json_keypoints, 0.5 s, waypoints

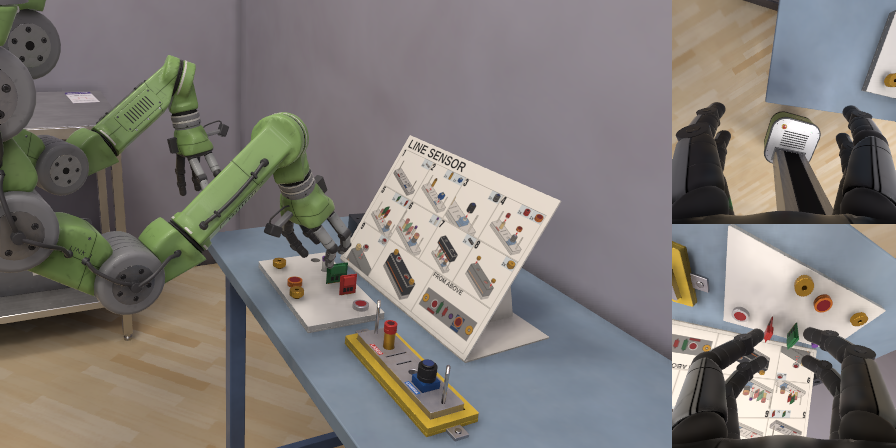R 572 -5 111, 39 24 -89, -53 85 -1, 43, tips 18 -30 147, 18 30 146, -18 29 146, -18 -29 146. L 406 338 106, 19 -10 -98, 28 -95 15, 126, tips 18 74 147, 18 -74 147, -18 -74 147, -18 74 147. Base. Camera 231 -1022 598, 31 87 -38, 95 -31 6
{"right": {"points": [525.1, -34.0, 217.6, 589.0, -32.0, 111.3, 555.3, 21.4, 110.9], "thumb": [18.3, -29.6, 146.7], "index": [18.4, 29.6, 146.3], "middle": [-18.4, 28.9, 146.2], "ring": [-18.4, -29.2, 146.4]}, "left": {"points": [383.3, 349.5, 223.6, 426.8, 268.4, 117.4, 385.5, 406.8, 95.3], "thumb": [18.4, 74.0, 146.6], "index": [18.4, -74.1, 146.5], "middle": [-18.4, -74.1, 146.5], "ring": [-18.4, 74.1, 146.5]}, "base": [0.0, 0.0, 0.000]}

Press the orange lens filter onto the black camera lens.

{"right": {"points": [505.0, 26.4, 183.3, 568.9, 33.2, 77.1, 532.1, 84.4, 77.0], "thumb": [18.2, -29.2, 146.6], "index": [18.4, 29.2, 146.3], "middle": [-18.4, 28.5, 146.1], "ring": [-18.4, -28.8, 146.3]}, "left": {"points": [383.3, 350.1, 223.4, 426.7, 268.9, 117.3, 385.4, 407.3, 95.1]}, "base": [0.1, 0.1, 0.000]}
